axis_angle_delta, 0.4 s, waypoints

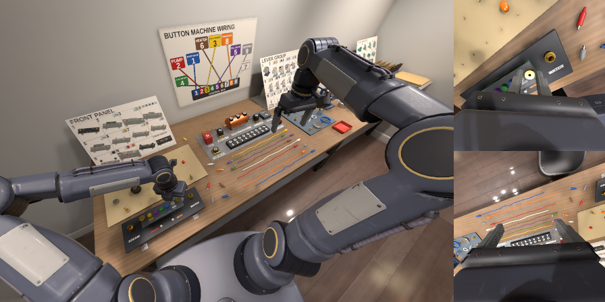R 381 -367 355, 0 0 -100, 0 100 0, 110. L 369 93 83, 0 0 -100, -42 -91 0, 28. Base. Camera 47 -25 704, 62 -20 -75, -31 -95 0

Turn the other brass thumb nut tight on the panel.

right position: 0.0 0.0 0.0; rotation: -0.57 -0.82 -0.04 0.1
left position: 0.0 0.0 0.0; rotation: 0.00 0.00 1.00 44.5
base: 0.0 0.0 0.0
